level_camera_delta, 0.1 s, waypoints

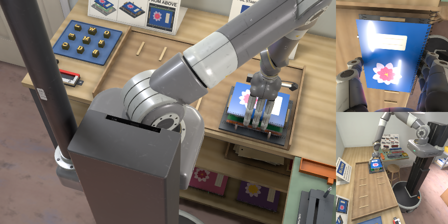R 318 1214 919, 1 100 7, -30 7 -95, 150, tips 0 -89 176, 30 85 179, 0 85 178, -30 85 178. Base. Camera 1303, -1 81 59, 100 1 0

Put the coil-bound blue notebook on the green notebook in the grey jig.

R502512501500500499485t500522506i500490503m500489503r500489503 B500500500
